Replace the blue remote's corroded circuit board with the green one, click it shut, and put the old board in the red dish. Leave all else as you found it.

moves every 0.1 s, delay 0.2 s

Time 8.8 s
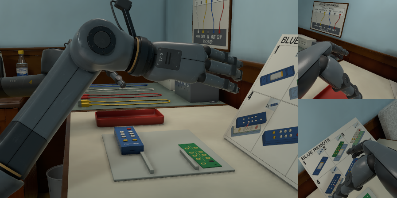C510 R528517419551535579585497447096t517487622i529606624m506607625r482607621e425566368 L488529512585547477457537418096t517513622i529394624m506393625r482393621e356539533

hold
R500498500 L500498500
R500493500e500494500 L500493500e500494500
R500487500e499486500 L500487500e500486500
R500481500e499480500 L500481500e500480500
R499477500e502479500 L499477500e500478501
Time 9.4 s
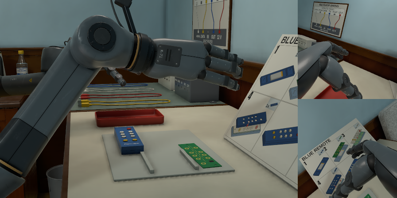C510 R528514419551535579585497447096t517487622i529606624m506607625r482607621e426565368 L488527512585546477457537418096t517513622i529394624m506393625r482393621e356538533

R500474500e505479501 L500473500e502478502
R500476500e503479501 L500476500e501479501
R500479500e500479500 L500479500e500480500
R500479500e500479500 L500480500e500480500
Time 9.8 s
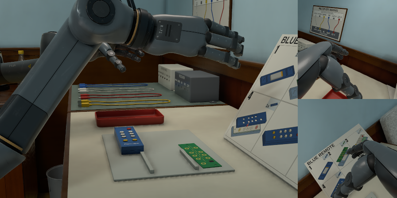C510 R528504419551535579585497447096t517487622i529606624m506607625r482607621e427556368 L488516512585546477457537418096t517513622i529394624m506393625r482393621e356529534

R500479500e500479500 L500479500e500479500
R500479500e500479500 L500479500e500479500
R500479500e499479500 L500479500e500479500
R500479500e499479500 L500480500e500479500
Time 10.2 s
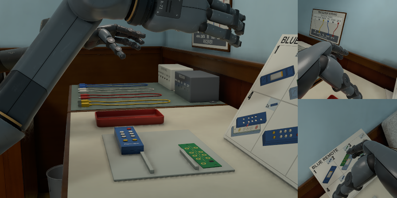C510 R528495419551535579585497447096t517487622i529606624m506607625r482607621e427547368 L488507513585547477457537418096t517513622i529394624m506393625r482393621e356520534

R500479500e499479500 L500479500e500479500
R500480500e499479500 L500479500e500479500
R500479500e499479500 L500479500e500480500
R500479500e500479500 L500479499e500479500
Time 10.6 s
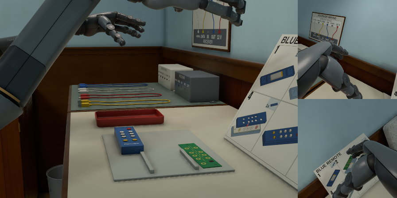C510 R528486419551535579585497447096t517487622i529606624m506607625r482607621e427538368 L488498513585547477457537418096t517513622i529394623m506393625r482393621e356511534

R500481500e498479499 L500481499e499480499
R500486500e493480498 L500486500e498481497
R500493500e494488499 L500493500e498489497
hold
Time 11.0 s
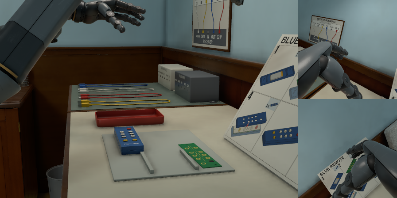C510 R528478419551535579585497447096t517487622i529606624m506607625r482607621e427529368 L488490512585546477457537418096t517513622i529394623m506393625r482393621e356502534

hold
R500499500
hold
hold
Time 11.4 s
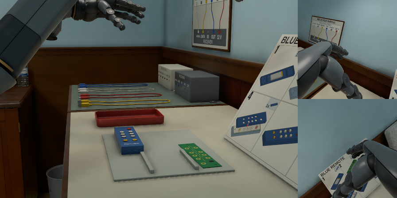C510 R528477420551535579585497447096t517487622i529606624m506607625r482607621e425526368 L488489512585547477457537418096t517513622i529394623m506393625r482393621e356499533

R498503500499499500500e501499491 L499502498501501501500
R496508502496498501500e498498487 L500508495502503503500
R493517504493495501500e482503517 L501516489503506506500
R489526506490493502500e465505552 L502523484504509509500
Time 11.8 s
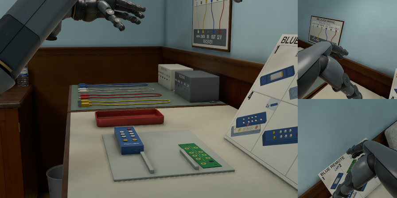C510 R527478420550536579585497448096t517487622i529606623m506607625r482607621e425526366 L488490512585548476456538418096t517513622i529394623m506393625r482393621e356499533

R485533509487491502500e465502543 L501530482505510512500
R483534511485490502500e479499495 L501533480506511513500
R483537509484490503500e494496454 L502534476507512514500
R484538507484490503500e500493446 L504533474507513514500
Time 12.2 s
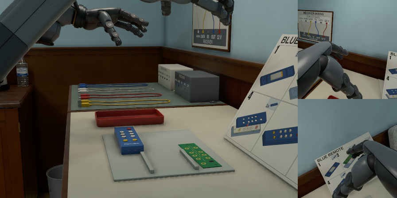C510 R522490423540550577590491458096t517487622i529606623m506607625r482607621e414527379 L488501505573561470441535427096t517513622i529394623m506393625r482393621e358495538

R484539507485489503500e497493464 L503534474507513514500
R484538510485489503500e492496484 L502535477506513514500
R483538513485490503500e494496489 L502534479506512514500
R482538512484490503500 L502534478506512513500
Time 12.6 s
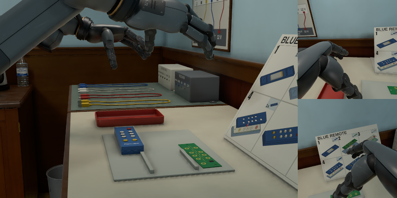C510 R514507426526569568596488475096t517487622i529606623m506607625r482607621e411525361 L489517493553577466422529444096t517513622i529394623m506393625r482393621e367490544

R483538509485490503500 L503533476506512512500
R485536508486490503500 L503531476506511511500
R485535509488491503500 L502529478505509510500
R485533510489493502500 L501528481504507509500e524508496
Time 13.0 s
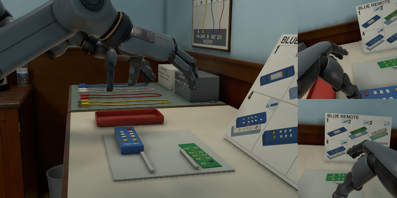C510 R506524431514583553599488492096t517487622i529606623m506607625r482607621e409523356 L489532483532588466410518461096t517513622i529394623m506393625r482393621e379492546

R486530509490494502500 L501523485503506507500
R487529508491494502500 L501516489502505505500
R489524506493495502500 L501509492
R492516504496496501500
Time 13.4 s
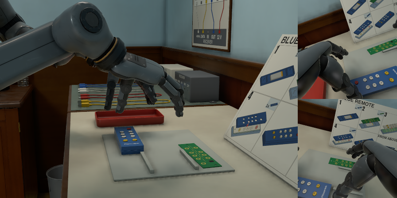C510 R500539434506591540599491505096t517487622i529606623m506607625r482607621e409522354 L489544476517593469404508472096t517513622i529394623m506393625r482393621e388495544

R495509503498498500500
L499499500500500500500
hold
L500500500
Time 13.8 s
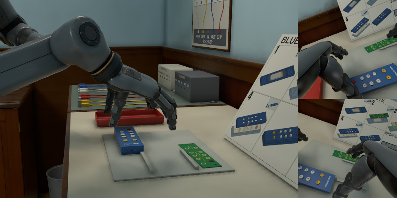C510 R497545436504594535599493510096t517487622i529606623m506607625r482607621e409522353 L489545475516594469404507473096t517513622i529394623m506393625r482393621e390497543

hold
Lm500501500
Lm500515500r501508501
R500500500 Lm500547486r503537497
Li500501500m500555466r505562472
Lm500543454r504555453
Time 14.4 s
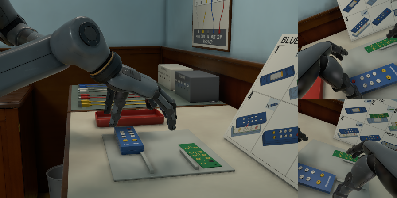C510 R497545436504594535599493510096t517487622i529606623m506607625r482607621e409522353 L489545475516594469404507473096t517513622i529394623m506402625r482398622e390497543

Lm500519464r502528452
Lr500506472
Lr500500490
Lr500500496
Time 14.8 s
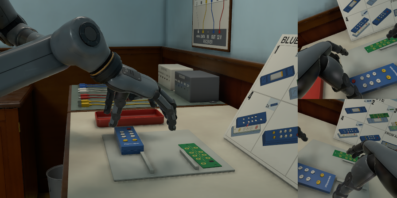C510 R497545436504594535599493510096t517487622i529606623m506607625r482607621e409522353 L489545475516594469404507473071t517513622i529395624m506455578r487460574e390497543

Rt505503501i500502499
Rt534523502i501509496m500508499r500503499
Rt557553490i503525485m500520496r499512495
Rt554580470i504534476m500537484r498524488
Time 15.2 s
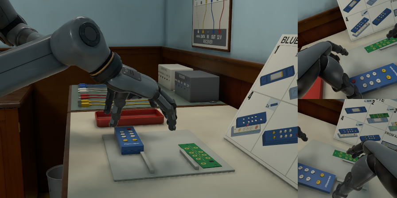C510 R497545436504594535599493510096t520489623i529606623m506607625r482607621e409522353 L489545475516594469404507473071t517513622i529395624m506456575r487460567e390497543

Rt517589454i503528477m500535480r497527484
Rt488567461i502516485m500519487r497524482
Rm500510491
Rt487511496i500499501m500503497
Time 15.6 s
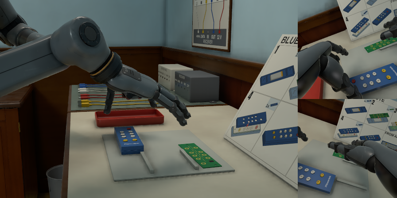C510 R497545436503594535599493510047t581578587i533638602m506646608r479633608e409522353 L489545475516594469404507473071t517513622i529395624m506456575r487460567e390497543

Rt496495506i497477518m500482512r501494505
Rt493480512i494445529m500433520r504456521
Rt482467512i492426521m500402489r508412505
Rt470458503i493432505m500419460r507411467
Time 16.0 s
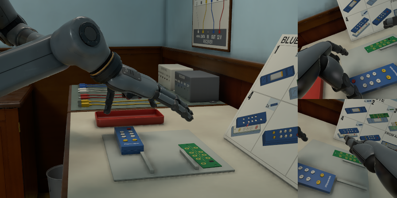C510 R497545436504594535599493510020t562597580i531627612m506639613r479638603e409522353 L489545475516594469404507473071t517513622i529395624m506456575r487460567e390497543

Rt468462494m500459453r504443451
Rt479478493m500490474
Rt489489494
Rt491495496r500500494
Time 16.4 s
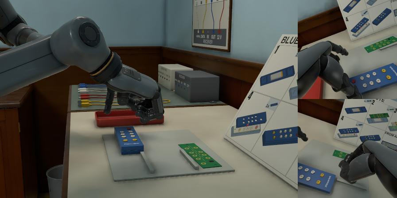C510 R497545436504594535599493510000t535552587i523545623m506545580r487541576e409522353 L489545475516594469404507473071t517513622i529395624m506456575r487460567e390497543

R499500502499500500500t492496495i501507503 L499502501499500501500t500495502i499510502
R497501506498500499500i501507503 L497505502497499502500t500489502i498516502
R494502511497499497500t492496495r500500499 L494509505494497503500i499515501
R491503516496499494500t492496496 L491513508491496504500t500490501i499511500
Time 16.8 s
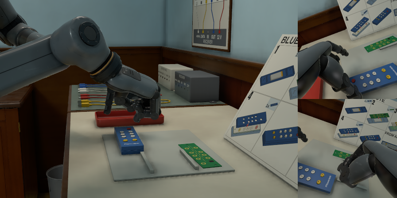C510 R496545436504594534599492510000t535547586i523538620m506544575r487540567e409522354 L489546475515593468404506473066t517511623i528400625m506456575r487460567e390496544

R489504521495500493500t492496495 L490516509490496504500t500489500i499508500
R487505523495500493500t493496496i501509504e499504513 L492516507492497503500t500490500i500504500
R487505524494499493500t493496495 L495514504495498503500t500491500i500503500
R487505524494499492500t493495496 L498510501t500493500i499510499m500500499r500500499
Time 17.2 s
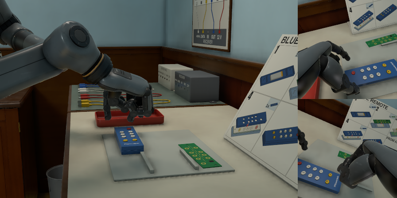C510 R493547444511595528598485511000t535546586i523536619m506544575r487540567e408523358 L485551477512589457406497467044t517496624i527416625m506456575r487460567e385496544

R487505523495499492500i501511504 L500505500499499500500t500501500i500501500m500500499r500500499
R486505524495499493500t498499498e505503512 Lt500499500i500499500m500499500r500500501
R487505524495499493500t498500498i500503501e515503509 L500500500500500500500m500500501r500500501
R488505523495499493500t498501499i500501501e520503508 L500500500
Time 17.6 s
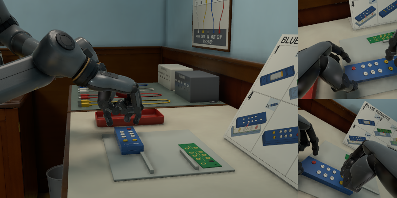C510 R487549454522596520596475515000t528542582i523547623m506544575r487540567e408525364 L484555478511588454406494466036t517491624i526421625m506456574r487460566e383496544

R490507519495499494500t497501499i500501501e520503507
R492508514496500496500t498502499i500499500e516502505
R495508508498500497500t498501499i500498499e510501503
R498507504t499501499e505500500
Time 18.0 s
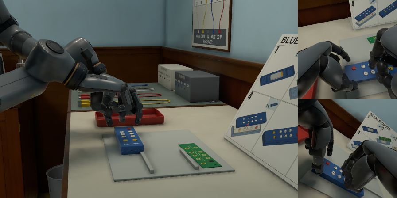C510 R483551463531594513593467518000t525542581i524550625m506544575r487540567e415526367 L484555478511588454406494466036t517489624i527418625m506456575r487460567e383496544

R499505501t499501500i500499500
Ri500498500
hold
Ri500499500
